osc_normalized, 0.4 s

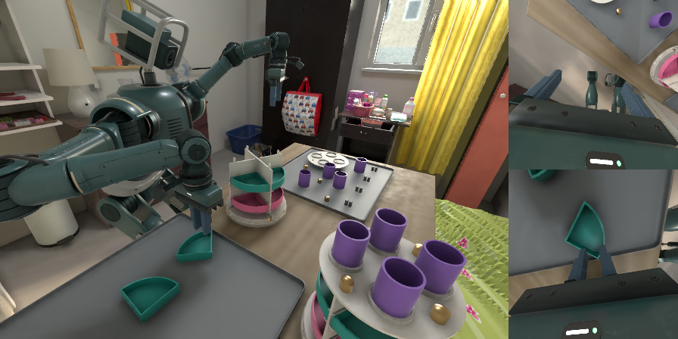R 330 -381 860, 0 0 -100, -89 46 0, 22. L 460 170 1067, 0 0 -100, -12 -99 0, 110. Base. Camera 515 -791 1240, -13 88 -46, 99 15 2

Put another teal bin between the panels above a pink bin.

[-0.172, -0.042, -0.021, -0.001, -0.003, -0.007, 0.59, 0.000, 0.000, 0.000, 0.000, 0.000, 0.000, -1.00, 0.000, 0.000, 0.000]
